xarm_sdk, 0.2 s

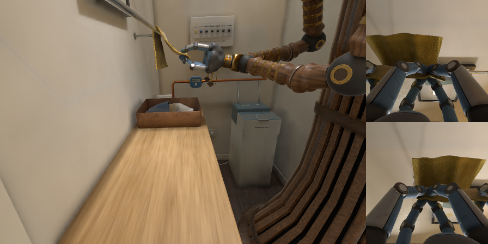R 549 -367 1184, 98 0 17, -12 71 69, 9, tips 0 -16 177, 14 -2 174, -2 13 174, -11 1 174. L 549 -223 1185, 98 0 18, 12 70 -70, 8, tips 0 15 176, 14 2 174, -1 -12 174, -11 -2 173. Base. Camera 534 632 1202, 3 -93 -36, -100 -2 -3
right.set_servo_cartesian([549.1, -366.8, 1183.7, 76.0, 44.3, 80.4])
right.set_gripper_position(41)
right.move_thumb(0.0, -16.5, 177.1)
right.move_index(13.7, -1.6, 174.3)
right.move_middle(-1.6, 12.5, 173.9)
right.move_ring(-11.5, 1.3, 174.0)
left.set_servo_cartesian([548.8, -223.2, 1184.7, -75.9, 43.9, -80.1])
left.set_gripper_position(36)
left.move_thumb(0.0, 15.5, 175.8)
left.move_index(13.9, 2.5, 174.4)
left.move_middle(-1.0, -12.4, 173.8)
left.move_ring(-11.2, -1.7, 173.2)
base.move(0.0, 0.0, 0.0)

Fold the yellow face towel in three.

right.set_servo_cartesian([546.7, -367.7, 1188.1, 83.5, 45.0, 85.6])
right.set_gripper_position(0)
right.move_thumb(0.0, -8.2, 172.4)
right.move_index(4.7, -0.2, 169.2)
right.move_middle(0.0, 4.3, 169.5)
right.move_ring(-4.8, -0.4, 170.0)
left.set_servo_cartesian([546.7, -223.0, 1188.6, -82.7, 44.6, -84.8])
left.set_gripper_position(0)
left.move_thumb(0.0, 9.5, 172.4)
left.move_index(6.0, 0.5, 169.9)
left.move_middle(-0.2, -4.9, 169.5)
left.move_ring(-4.9, 0.4, 169.3)
base.move(-0.1, 0.0, 0.0)
